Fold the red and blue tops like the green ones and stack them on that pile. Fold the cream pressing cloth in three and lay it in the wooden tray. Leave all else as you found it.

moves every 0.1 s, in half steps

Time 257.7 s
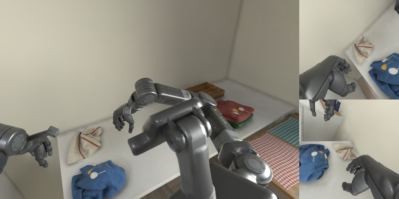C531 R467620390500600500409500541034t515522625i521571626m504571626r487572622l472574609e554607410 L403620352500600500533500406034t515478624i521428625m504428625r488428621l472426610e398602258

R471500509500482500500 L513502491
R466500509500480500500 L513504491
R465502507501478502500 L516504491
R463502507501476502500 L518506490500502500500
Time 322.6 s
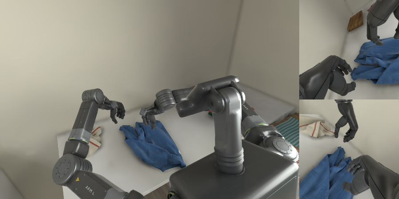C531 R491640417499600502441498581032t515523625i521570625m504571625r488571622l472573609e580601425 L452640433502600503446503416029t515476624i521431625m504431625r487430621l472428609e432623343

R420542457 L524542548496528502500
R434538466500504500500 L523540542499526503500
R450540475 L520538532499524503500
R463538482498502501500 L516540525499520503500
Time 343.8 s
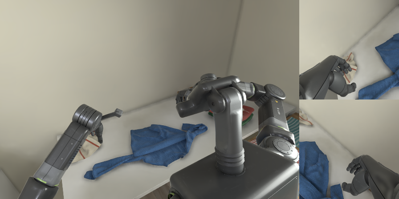C531 R536628440493599510442488580036t515521625i521572625m504572626r488573621l472575609e632606420 L440628390498600506536506407036t515479624i521428625m504427625r488427622l472425610e416620302

R413486490496490497500 L527486538504506500500
R417490490496490497500 L527492538504506503500
R439494492 L520496528
R470496496
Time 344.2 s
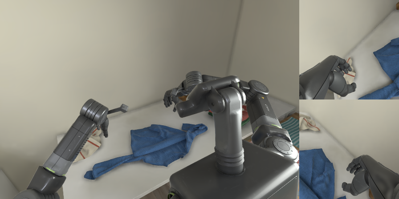C531 R522627439495600507437491577036t515521625i521572625m504572626r488573621l472575609e617603425 L444627396497600508533508406036t515479624i521428625m504427625r488427622l472425610e418619310

R495498498
hold
hold
R493502504498494501500t500503500i500497500m500497500r500497500l500497500 L513500520500502500500t500497500i500503500m500503500r500503500l500502500e503496519
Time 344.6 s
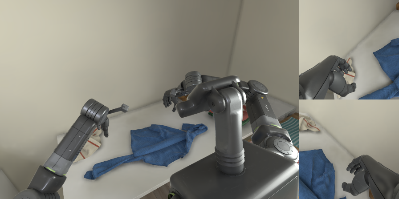C531 R521627439494600507437491577036t515521625i521572625m504572626r488573621l472575609e616603425 L445627396497600508533509406036t515479624i521428625m504427625r488427622l472425610e418619311

R485508510497488499500t500508498m500498499 L524504539499504498500t500492499i500504500l500503500
R478512514498484496500t500503500i500498500m500498500r500498500l500498500 L535506556497506499500t500499500i500502500m500502500r500502500l500501500
R477516512498482496500m500499500 L537510560497508499500t500492498i500504499m500503499r500501500l500501500
R473520513499478498500 L539516563497508499500t500502501i500499500m500501500
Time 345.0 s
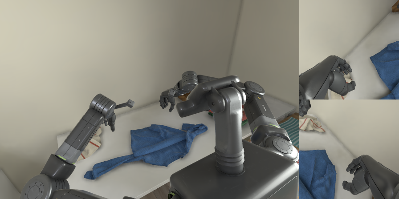C531 R517630441496600505429493570030t515525625i521569625m504570625r488570621l472572609e613604426 L451629407498600506529506404025t515472623i521432625m504431625r488430622l472427610e420619320

R471524513497476499500t500499500 L540524565497508499500i500499500
R469532514498474496500 L544532569497510499500t500504501
R469538514498474496500e478518505 L545538571497512499500
R468546513498472496500e478522505 L543544567497512499500
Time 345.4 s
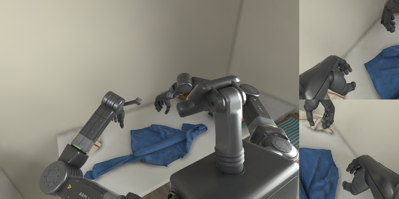C531 R510637444497600503418496557030t515525624i521569625m504570625r488570621l472572609e609608427 L459636421500600504522504403030t515476624i521430625m504431625r488430621l472428610e426621333

R469548510496470497500e476526506 L542550564497512499500
R471552509496470497500e472532506 L538556557497512499500
R473552508496472497500e475530504 L534556550497512499500
R477550503499476498500 L528552539497510499500
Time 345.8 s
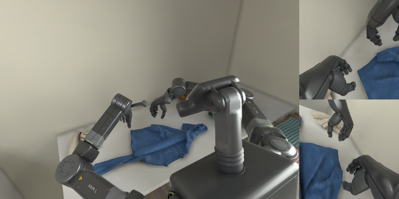C531 R505647446499600500408500539030t515525624i521569625m504570625r488570621l472572609e605613428 L466647432500600501514501401030t515476624i521430625m504431625r488430621l472428610e432625342

R482550501499482498500 L525554530497508499500
R484548500500486500500 L520554521
R487548500500490500500 L517554518501504502500
R490544499500492500500 L514552513503504501500e507522505
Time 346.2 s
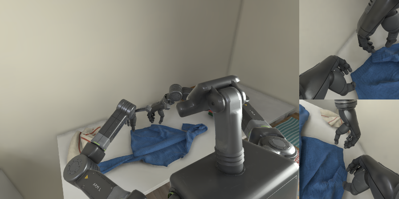C531 R502657447500600499405500531030t515525624i521569625m504570625r488570621l472572609e602618428 L470658437500600500510500401030t515476624i521430625m504431625r488430621l472428610e435630345

R492540498500494500500 L510546510502504499500
R495524498 L505528504
hold
L501498497
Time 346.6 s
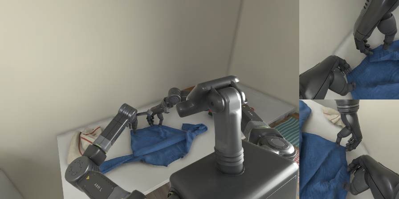C531 R501662447500600499404500529030t515525624i521569625m504570625r488570621l472572609e601621428 L471663438501600500509500400030t515476624i521430625m504431625r488430621l472428610e436633346

R501498497
hold
hold
hold
R500496496
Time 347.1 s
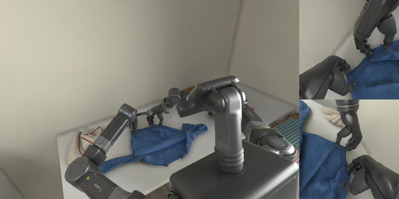C531 R501662447500600499404500529030t515525624i521569625m504570625r488570621l472572609e601622428 L471663438501600500509500400030t515476624i521430625m504431625r488430621l472428610e436633345

hold
hold
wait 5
R502502499 L499502498
R502506499 L499506498499500503500
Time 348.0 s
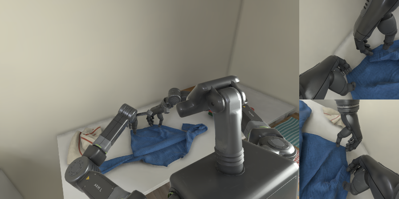C531 R501662447500600499404500529030t515525624i521569625m504570625r488570621l472572609e601622428 L471663438501600500509500400030t515476624i521430625m504431625r488430621l472428610e436633345

R502510499503500501500 L499510498
R504510498 L501510497
hold
hold
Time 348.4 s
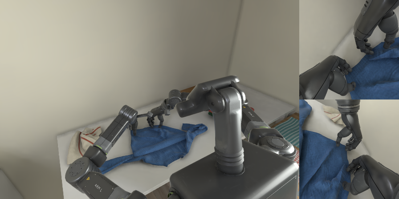C531 R501664447500600500404499529030t515525624i521569625m504570625r488570621l472572609e602623428 L470665438500600500509500400030t515476624i521430625m504431625r488430621l472428610e436634345

L499498498
R499498498
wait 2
R501500497
R501502497 L502500499
L502502499
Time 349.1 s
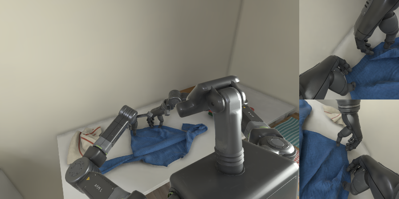C531 R501664446499600500404499529030t515525624i521569625m504570625r488570621l472572609e602623428 L470666438500600500509500400030t515476624i521430625m504431625r488430621l472428610e436634345

R502502499 L501504497
R502504499 L501502497
L501502497
R499502498
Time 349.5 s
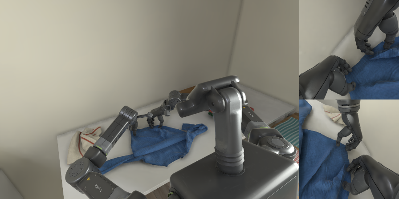C531 R501665447499600500404499529030t515525624i521569625m504570625r488570621l472572609e602623428 L471666438500600500509500400029t515476624i521430625m504431625r488430621l472428610e436635345

hold
Rt500499500i501500500
hold
hold
R501500497 Li500501501
L499502498m500499500
R501502497
hold
Ri500501500
R501504497
hold
Ri499501501 Li500499499
Lm500500501
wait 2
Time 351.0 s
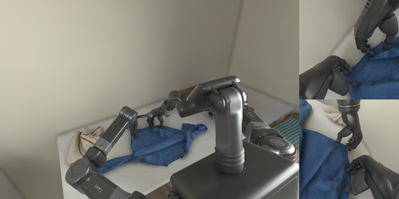C531 R501665446499600501404499529030t515524624i520569626m504570625r488570621l472572609e602624428 L470666438500600500509500400029t515476624i521431625m504431625r488430621l472428610e436635345

Rt500501500i500497500m500498500r500498500l500498500 Lt500498500i500501500m500502500r500502500l500502500
Rt500504500i501494500m500495500r500495500l500495500 Lt500495500i500503500m500505500r500505500l500505500
Lm500505500
Rt500504500i500493500m500495500r500495500l500495500 Lt500496500i500503500m500505500r500505500l500506500
Rt500504500i500493500m500495500r500495500l500495500 Lt500496500i500503500m500505500r500505500l500506500
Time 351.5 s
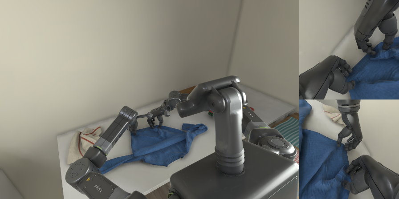C531 R501665447499600501404499529021t515527624i521563626m504564625r488564621l472566609e602624428 L470666438500600500509500400020t515471624i521434625m504437625r488436622l472434610e436635345

Rt500504500i500493499m500495500l500495500 Lt500496500i500503500m500505500r500505500l500506500
Rt500505500i500492499m500495500r500495500l500495500 Lt500496500i500503500m500504500r500505500l501506500
R504504498t500505500i500493499m500495500r500495500l500495500 Lt500496500i500503500m500504500r500505500l501506500
Rt500505500i500494500m500495500r500495500l500494500 Lt500495500i500503500m500504500r500505500l500506500
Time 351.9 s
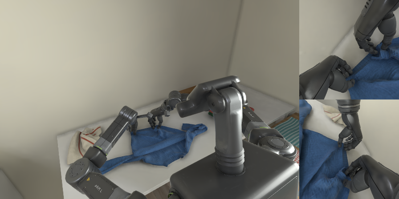C531 R501665447499600501404499529012t515531625i521557626m504559626r488559622l472561609e602624428 L470666438500600500509500400013t515467624i521437625m504442625r488442622l473441610e436635345

Rt500506500i500493500m500495500r500495500l501494500 Lt500495500i500503500m500504500r500505500l500506499
R502504499t500507500m500494500r500495500l501494500 Lt500495500i500503501m500504501r500505500l500506499
R502504499t500508500i499498499m500494500r500495500l500494500 Lt500495500i500504501m500504501r500505500l500506500
Rt500509499m500494499r500495500l500494500 Lt500494500i500505500m500505500r500505500
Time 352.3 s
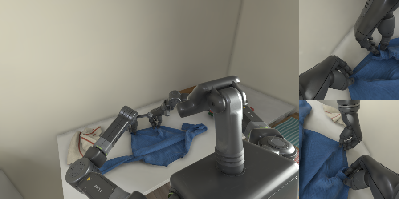C531 R501665447499600500404499529004t515534626i521554626m504552626r488552622l472552610e602624428 L470666438500600500509500400003t516462625i521441626m504447626r488449622l472449609e436635345

Rt500506499i499498499r500495500 Lt499494500i500507500m500506500r500505500l500503500
Rt502518494i499487496m500495497r500495500 Lt499492499i500507499m500506499
Rt503531487i499480493m501492496r500497500 Lt499496499i500507499m500502499
R501502497t505540479i498475489m501489494 L501504497i500508498
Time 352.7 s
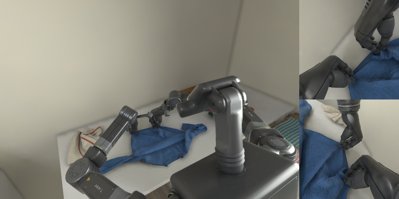C531 R501665447499600500404499529000t514536626i517552626m504551626r488547622l472549609e602624428 L471666438500600500509500400001t516463626i522445626m504449626r488453622l472451609e436635345

Rt506540479 Lt499494498i500506499m500503499
R502504499 L501502497t501481494i499509497m501506498
Ri499477489m501488494 Lt503468486i498515493m501510495
R501504497t505541479 Lt505457478i497521489m501513493
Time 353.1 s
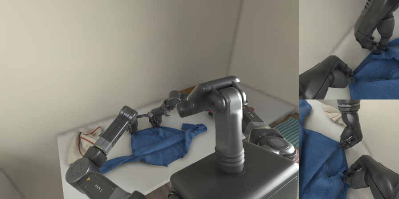C531 R501665447499600501404499529000t516537626i521551626m507552626r488547622l472549609e602624428 L471666438500600500509500400000t516462626i522447626m504449626r488453622l472451609e436634345

hold
Li497521490
hold
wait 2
R501482497499502498500 L499486498
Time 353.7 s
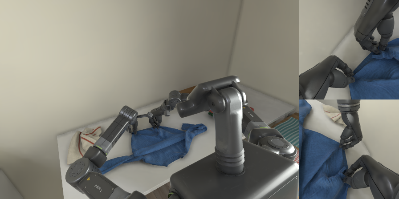C531 R501665447499600501404499529000t516537626i521551626m509552626r488547622l472549609e602624428 L471666438500600500509500400000t517461626i522447626m509448627r488453622l472451609e436634345

R502460499499504498500 L496470497
R504448503499510498500 L493456499500498500500
R507452508499516498500 L488454499500494500500
R506462519500522500500 L480456502500490500500
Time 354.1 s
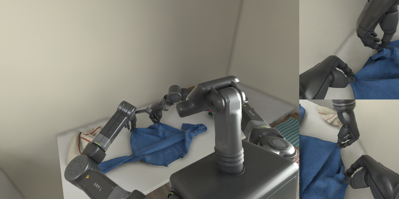C531 R502657448501600500407501536000t516537626i521551626m509552626r488547622l472549609e601620429 L469658438500600500512500401000t517461626i521447626m509448627r488453622l472451609e436631346

R505470534500528500500 L472460506500486500500
R502478546500528500500 L465468510500484500500
R502484554502526499500 L461476512500486500500
R502492554502522499500e482488501 L464486513500488500500
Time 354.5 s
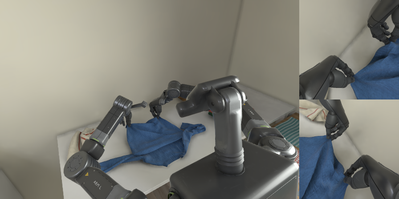C531 R502653457501600500415501553000t516537626i521551626m509552626r488547622l472549609e599617429 L462653440500600500521500402000t517461626i521447626m509448627r488453622l472451609e436628347

R501494547500518500500 L469492510500490500500
R500496530500512500500 L481494506
hold
hold
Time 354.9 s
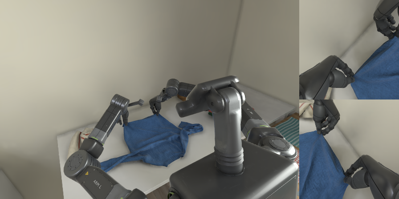C531 R502653463501600499419501559000t516537626i521551626m509552626r488547622l472549609e597615429 L458652441500600499525500403000t517461626i521447626m509448627r488453622l472451609e436627347

hold
hold
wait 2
R493502508500506500500 L493502504500496500500
R485504519501512502500 L484506513500492500500
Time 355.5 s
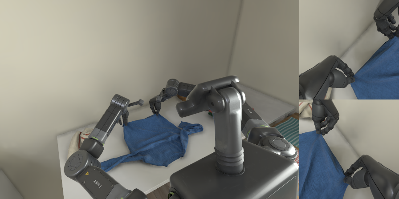C531 R502653463501600500420501559000t516537626i521551626m509552626r488547622l472549609e597616429 L458652442500600500525500403000t517461626i521447626m509448627r488453622l472451609e436627348

R478508530501520502500 L476510522500490500500
R474510537501524502500 L471510527502488499500
R474510539500528500500 L468510529503486501500
R474510539502526499500 L470510528503486501500
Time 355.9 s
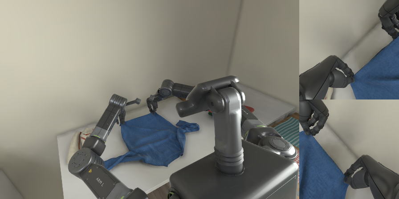C531 R496655471500600499431501572000t515537626i521551626m509552626r488547622l472549609e589616428 L452655448500600500534500406000t517461626i521447626m509448627r488453622l472451609e438627350

R478508535503524501500 L472508524501486502500e516492516
R481506528503520501500 L478506519500490500500
R491502516 L487502509500494500500
hold
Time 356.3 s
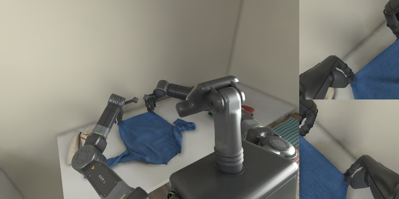C531 R493657476500600500439500579000t515537626i521551626m509552626r488547622l472549609e582616427 L448657451500600500539500408000t517461626i521447626m509448627r488453622l472451609e441626353

hold
hold
hold
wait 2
R497498504502502504500 L497498506504500503500
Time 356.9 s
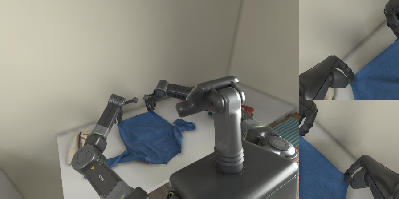C531 R493657476500600501439499579000t515537626i521551626m509552626r488547622l472549609e582616427 L448657451500600500539500408000t517461626i521447626m509448627r488453622l472451609e441626353

R496498509505504504500 L492496514506498503500
R493498513507504505500 L489498517509498504500
R493498513510504506500 L489498517512498505500
R492498511511504508500 L489500517513498507500
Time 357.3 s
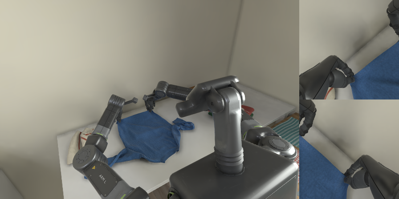C531 R491657479496600506442493581000t515537625i521551626m509552627r488547622l472549609e581617427 L446657455497600507540507409000t517461626i521447626m509448627r488453622l472451609e441626353

R494500510512504509500 L491500516513498507500
R496500509512506509500e504504500 L492500514515496506500
R498502505515506510500e510504501 L495502512517496507500
R500504500517506511500 L498504505518498508500
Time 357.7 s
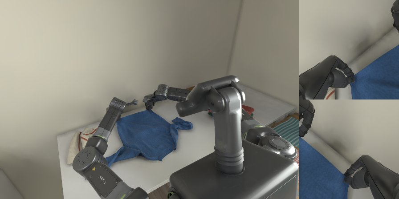C531 R490657482490598515445482582000t515537625i521551626m509552627r488547622l472549609e583617427 L444657459492598516542518411000t517461626i521447626m509448627r488453622l472451609e441628352

R502512495518504513500 L504510498521498509500
R503520489519502515500 L507520492522498511500
R506526485518500513500 L509526488522500511500
R507524480514500508500 L511526483515500508500
